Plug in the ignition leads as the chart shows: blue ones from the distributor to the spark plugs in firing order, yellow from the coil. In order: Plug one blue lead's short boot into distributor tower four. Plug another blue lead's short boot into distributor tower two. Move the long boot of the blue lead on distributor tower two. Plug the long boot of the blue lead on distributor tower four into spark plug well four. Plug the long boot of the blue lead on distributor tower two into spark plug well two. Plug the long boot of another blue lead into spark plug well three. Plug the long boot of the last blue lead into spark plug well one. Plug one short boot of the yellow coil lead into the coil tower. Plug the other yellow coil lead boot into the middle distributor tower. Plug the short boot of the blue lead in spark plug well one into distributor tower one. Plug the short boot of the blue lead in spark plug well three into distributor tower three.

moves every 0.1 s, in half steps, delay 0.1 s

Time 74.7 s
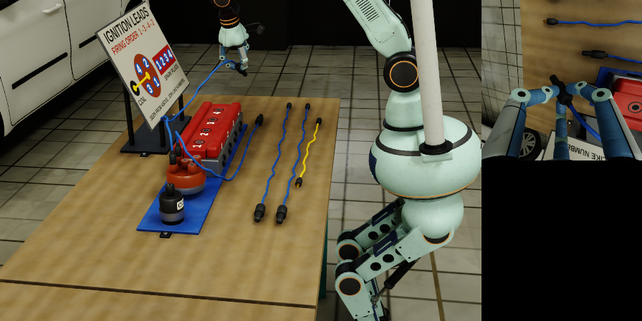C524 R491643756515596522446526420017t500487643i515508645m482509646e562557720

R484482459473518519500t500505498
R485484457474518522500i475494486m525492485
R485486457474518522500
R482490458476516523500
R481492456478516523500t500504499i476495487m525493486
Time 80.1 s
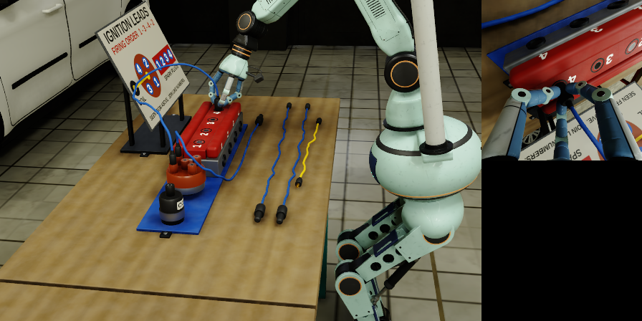C524 R476661719459588476425453454016t500489642i515507645m482509645e569552717

R498502499i471485480
R498500499m529484481
R500498500
R500498500
Rt500515491i472486480m529485481
hold
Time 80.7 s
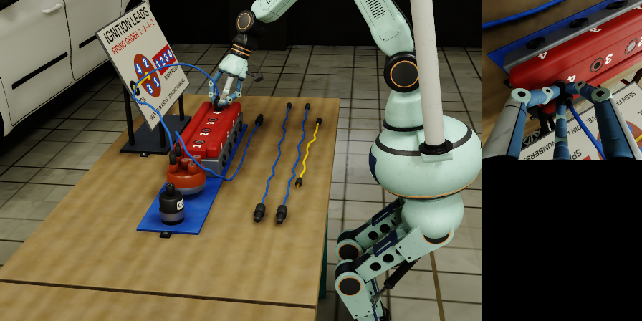C524 R476661719460588477424453454016t500488643i515506645m482509645e569552717

R500498500t500514492i473487481m528486482
Rt500511494i479490487m522489487
Rt500504498i492496497m508496497
Rt500499500i501500500m499500500
Rt500497500i502502500m497502500
Rt500496500i504502500m497502500
hold
Ri502501500
Rt500495501i503503500m500501500
Rt500494502i502504500m500502500
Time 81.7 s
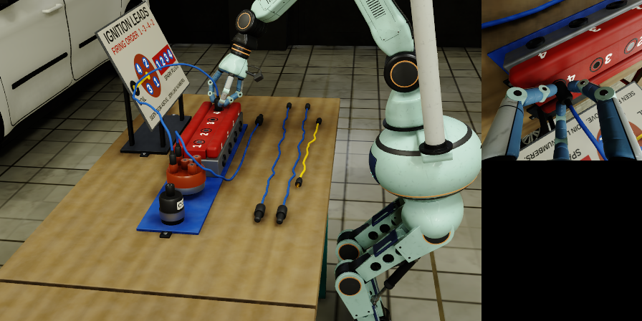C524 R476661719459588477424453454026t500483643i520508646m478511646e569552717

Rt500493503m499502501
R500496500
R505482504i501501501
R512464507t500498501
R524444510501496496500
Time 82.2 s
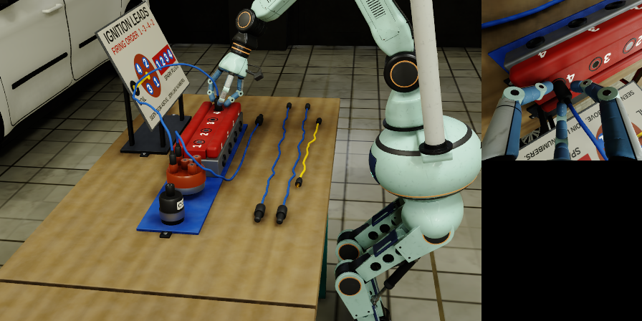C524 R477659719459588477424453454034t500475646i522512646m478513647e570551717

R533430509506490490500t500499500i500501500
R541430506512480481500
R546438503517474474500
R547448501522472472500
R548456500524470473500
